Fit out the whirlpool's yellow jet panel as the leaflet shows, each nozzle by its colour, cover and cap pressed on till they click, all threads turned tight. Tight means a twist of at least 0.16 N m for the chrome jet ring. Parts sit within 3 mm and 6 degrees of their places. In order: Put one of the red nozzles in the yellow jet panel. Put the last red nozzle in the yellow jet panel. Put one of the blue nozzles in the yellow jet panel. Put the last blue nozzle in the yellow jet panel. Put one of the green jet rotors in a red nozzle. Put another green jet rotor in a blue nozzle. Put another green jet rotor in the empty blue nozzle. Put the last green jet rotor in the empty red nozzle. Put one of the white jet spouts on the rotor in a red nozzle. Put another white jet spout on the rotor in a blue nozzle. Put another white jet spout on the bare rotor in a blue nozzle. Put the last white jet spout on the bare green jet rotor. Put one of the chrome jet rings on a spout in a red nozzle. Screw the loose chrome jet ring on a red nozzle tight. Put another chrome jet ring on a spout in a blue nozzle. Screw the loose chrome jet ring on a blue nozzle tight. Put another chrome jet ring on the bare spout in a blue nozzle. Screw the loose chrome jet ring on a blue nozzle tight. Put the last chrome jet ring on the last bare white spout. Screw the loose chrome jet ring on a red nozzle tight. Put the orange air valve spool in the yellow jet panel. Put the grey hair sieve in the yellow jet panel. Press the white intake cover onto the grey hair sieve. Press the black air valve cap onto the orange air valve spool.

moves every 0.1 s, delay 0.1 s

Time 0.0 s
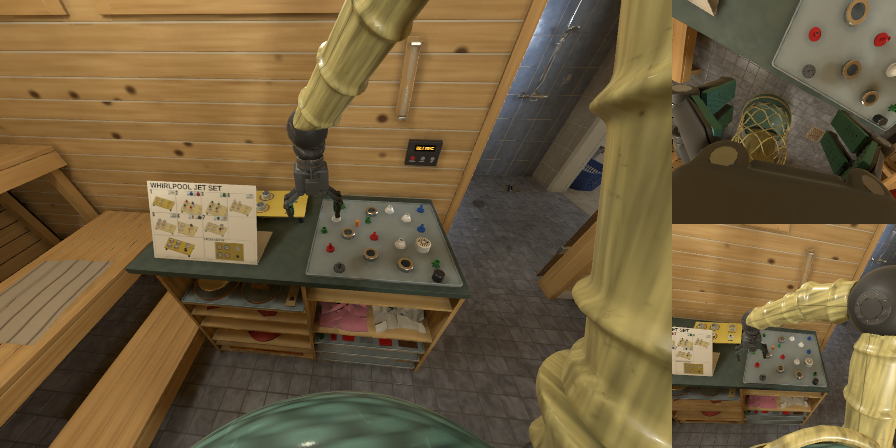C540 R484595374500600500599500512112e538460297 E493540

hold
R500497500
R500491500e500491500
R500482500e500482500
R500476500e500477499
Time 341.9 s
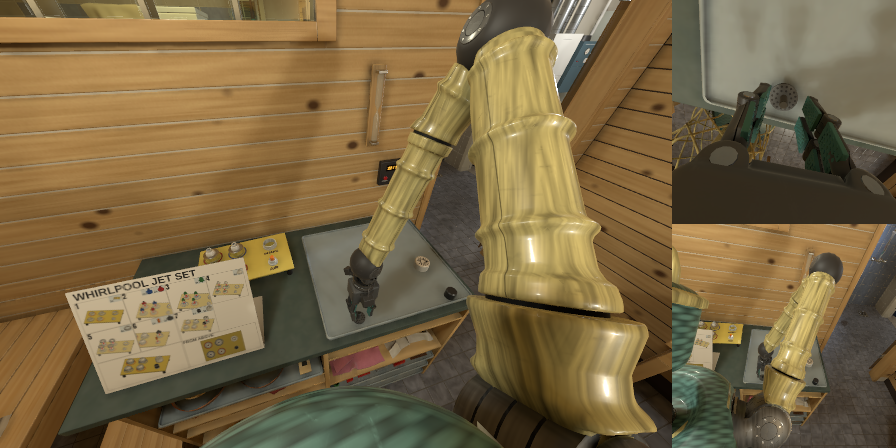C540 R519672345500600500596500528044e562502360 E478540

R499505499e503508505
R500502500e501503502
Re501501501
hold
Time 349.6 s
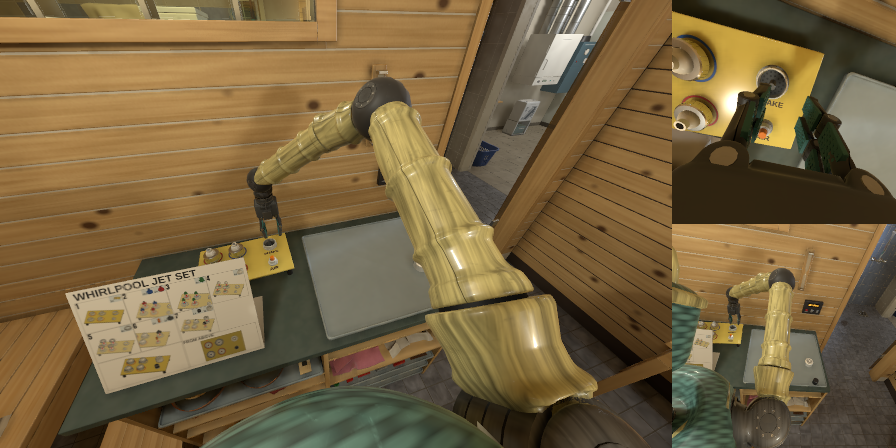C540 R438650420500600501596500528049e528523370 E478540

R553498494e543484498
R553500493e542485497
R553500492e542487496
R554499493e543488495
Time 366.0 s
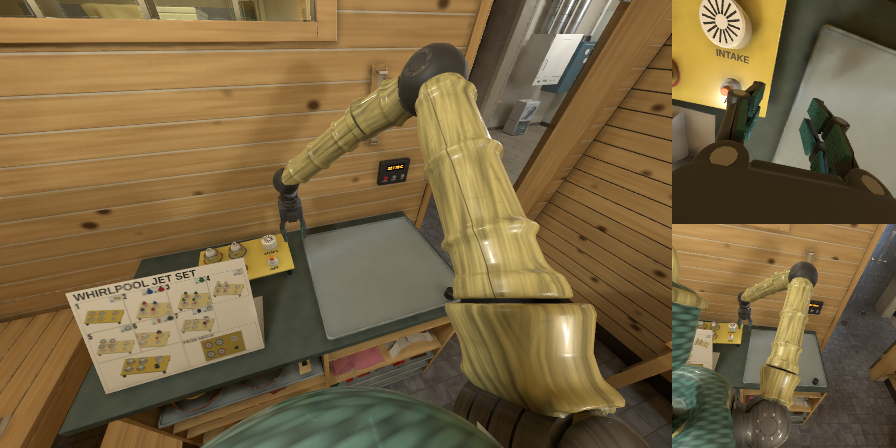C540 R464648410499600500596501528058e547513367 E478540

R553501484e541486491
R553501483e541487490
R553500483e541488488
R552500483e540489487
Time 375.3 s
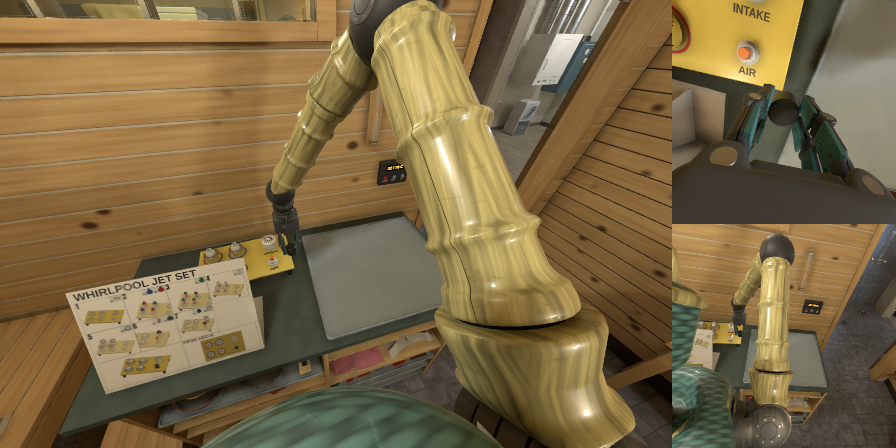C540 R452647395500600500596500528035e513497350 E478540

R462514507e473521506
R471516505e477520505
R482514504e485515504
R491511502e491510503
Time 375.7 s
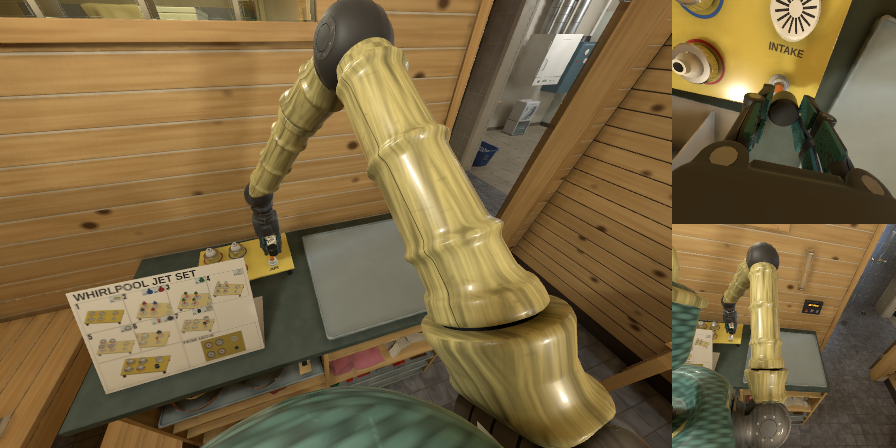C540 R437653397500600500596500528035e503505352 E478540

R497506501e497505502
Re499502501
hold
hold
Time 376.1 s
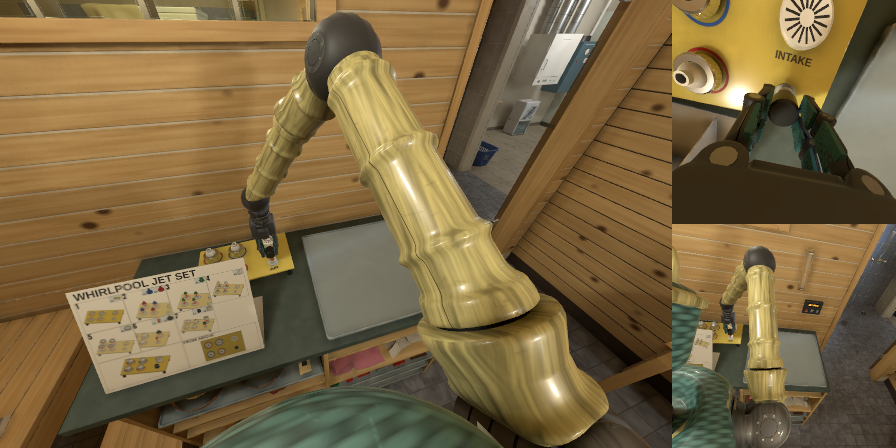C540 R435655398499600500596500528035e502506353 E478540

hold
hold
R501500500
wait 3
R500501500
R500503500
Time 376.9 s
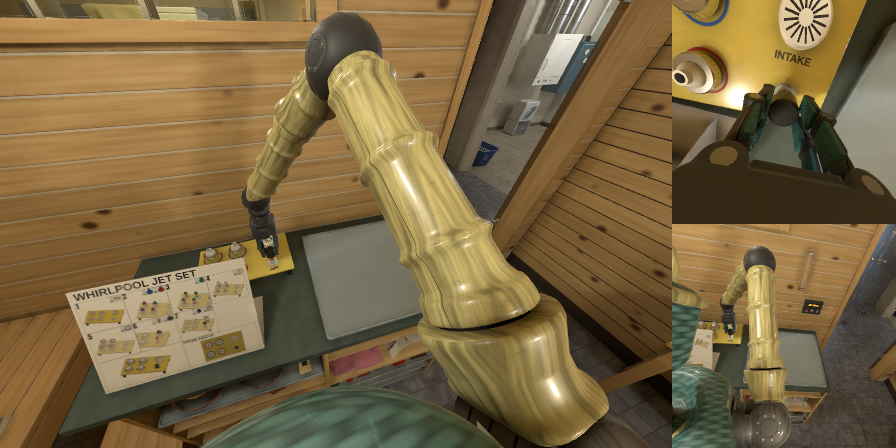C540 R436655398499600500596500528035e502506353 E478540

R500506500
R500508500
R500510500
R500510501
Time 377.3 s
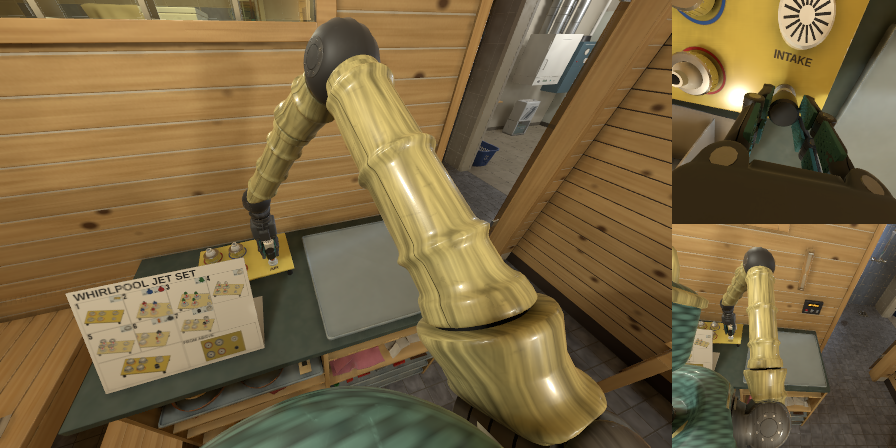C540 R436658398500600500596500528035e501509354 E478540

R500510500
R500510500
R500510500
R500508500
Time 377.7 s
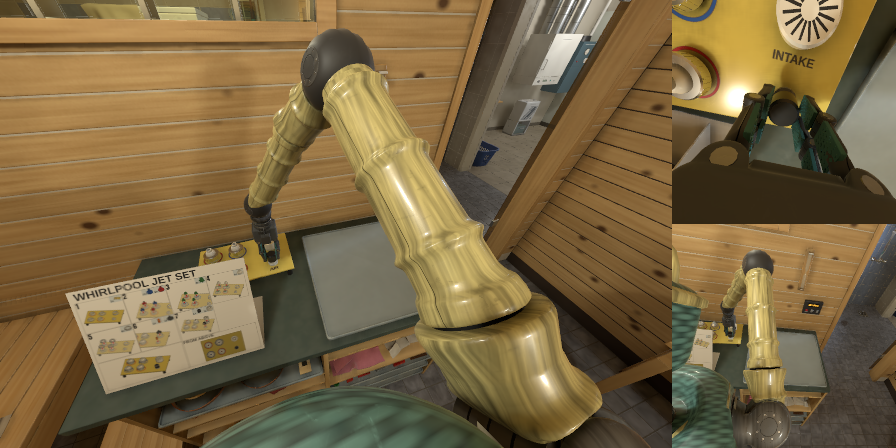C540 R436663398500600500596500528035e500512355 E478540

R500505499
R500503499
hold
hold
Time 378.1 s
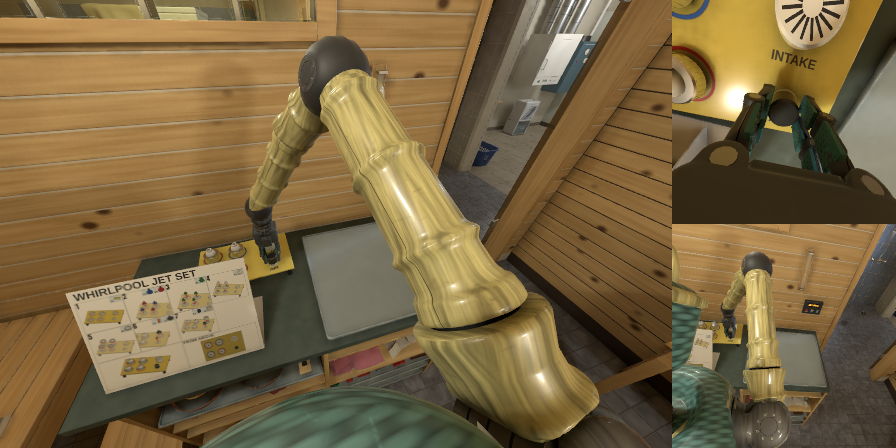C540 R436664398499600500596500528035e499512355 E478540

R500502500
R500504500
R500506500
R500508500
hold
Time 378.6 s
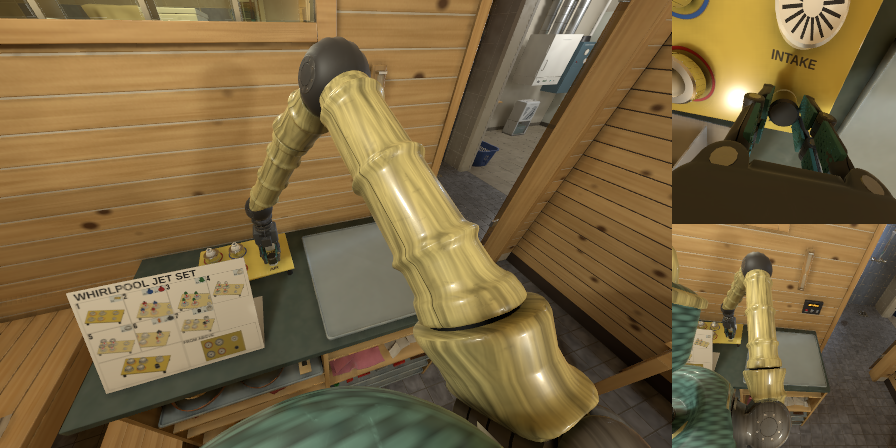C540 R436665399499600500596501528035e499513356 E478540

hold
R500504500
R500501500
R500498500
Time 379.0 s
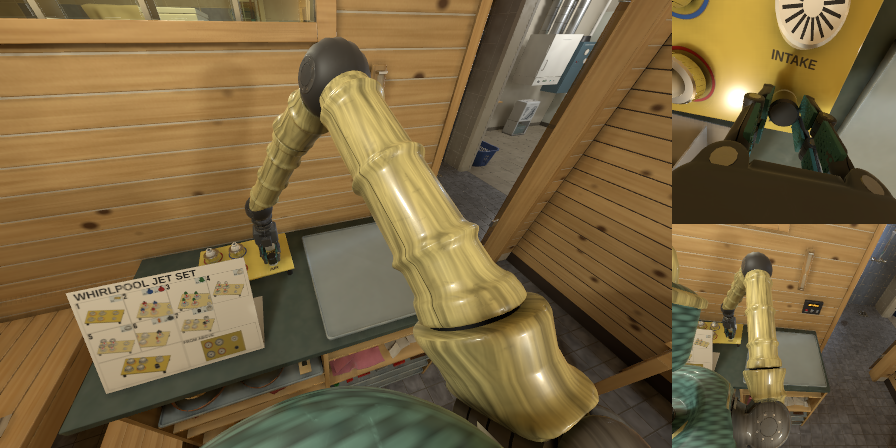C540 R436665398499600500596501528035e499513355 E478540

R500496500
hold
R500495500
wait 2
R500497500500500499523e502500501
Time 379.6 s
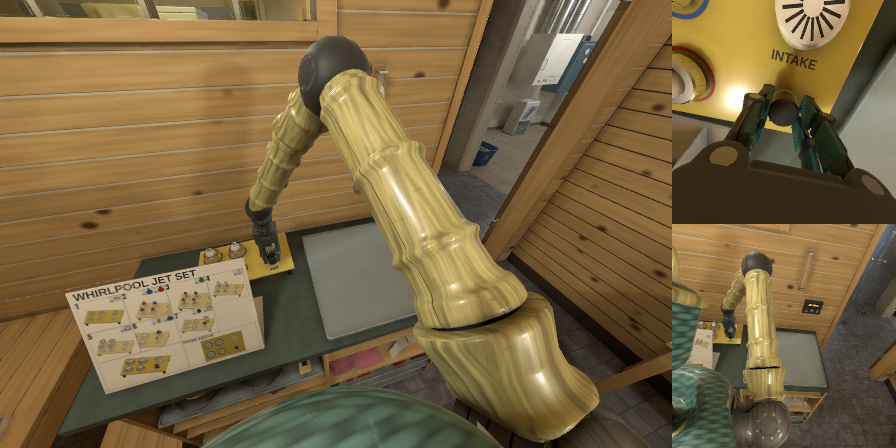C540 R436665398499600500596501528035e499512355 E478540

R500499499
hold
hold
hold
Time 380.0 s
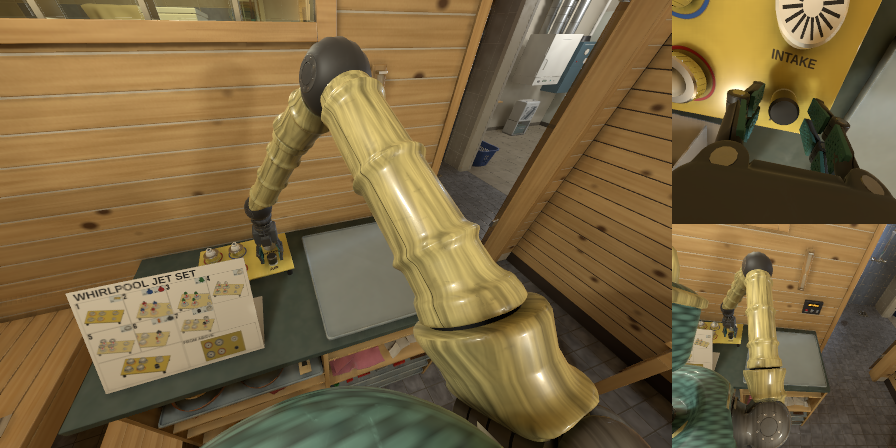C540 R436664398500600500596500528058e499513355 E478540

hold
hold
hold
R500495500
R500488500
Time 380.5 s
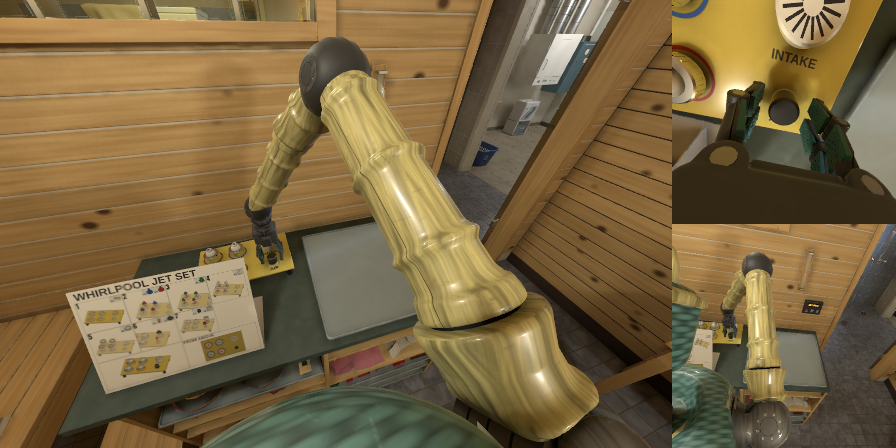C540 R436664398500600500596500528058e499512355 E478540

R500476500
R500466499
R500457499
R500453500
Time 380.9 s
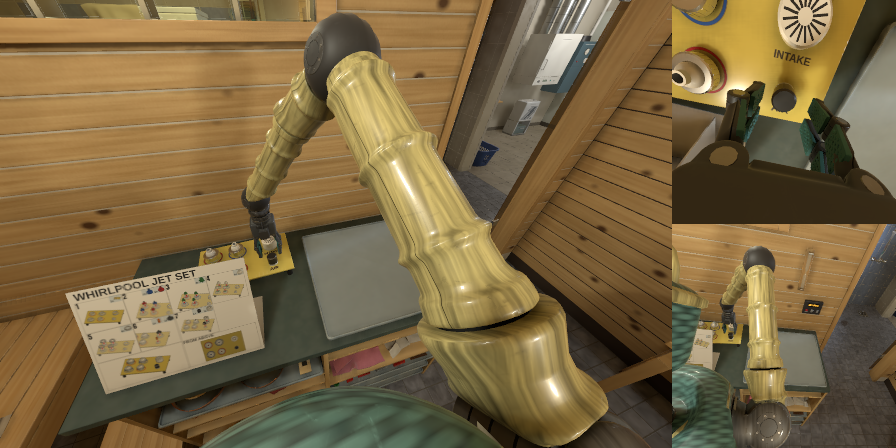C540 R436650398500600500596500528058e503503351 E478540

R500455500e518476489
R500462499
R500473500
R499484500
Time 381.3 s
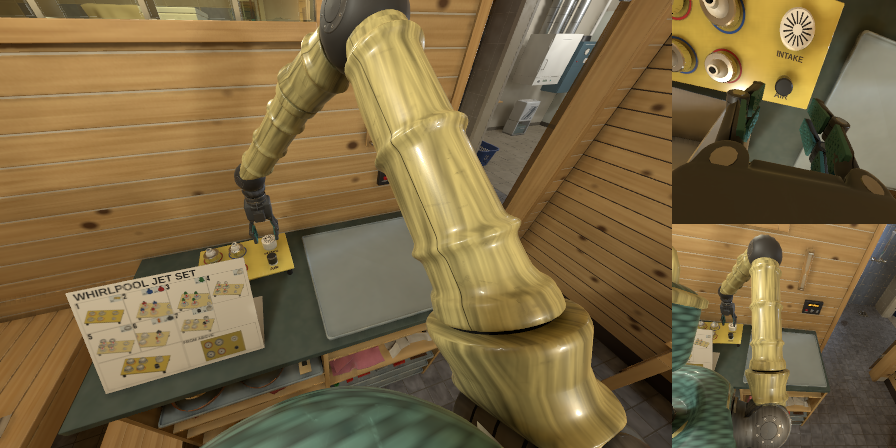C540 R436634398500600500596500528058e509494346 E478540

R499492500
hold
hold
hold
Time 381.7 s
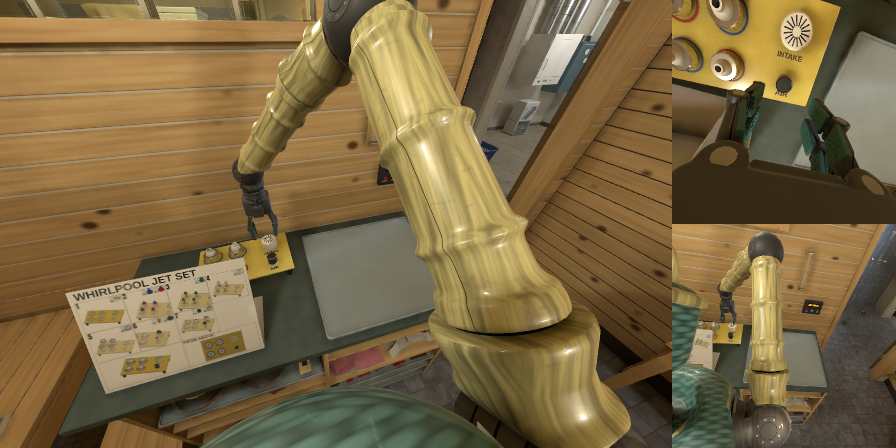C540 R436632398500600500596500528058e510494346 E478540

hold
hold
hold
hold
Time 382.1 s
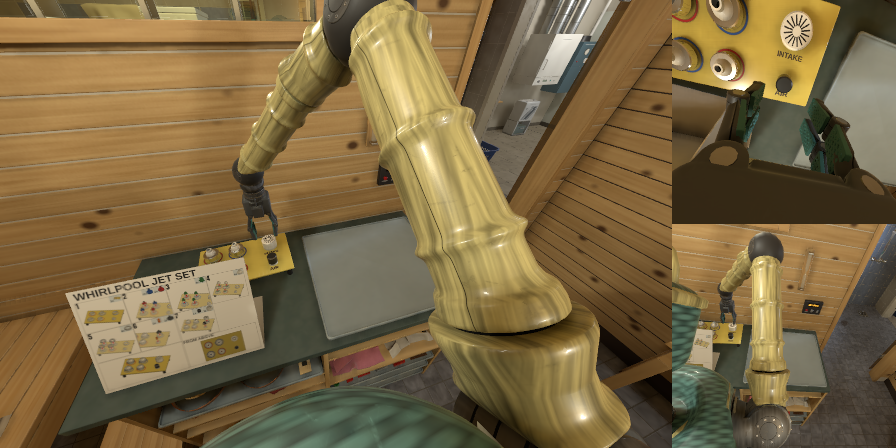C540 R436632398500600500596500528058e510494346 E478540

hold
hold
hold
hold
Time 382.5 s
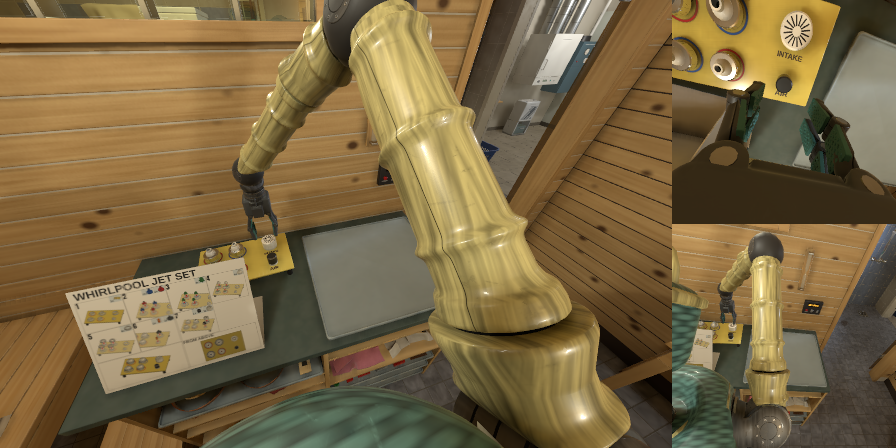C540 R436632398500600500596500528058e510494346 E478540

done
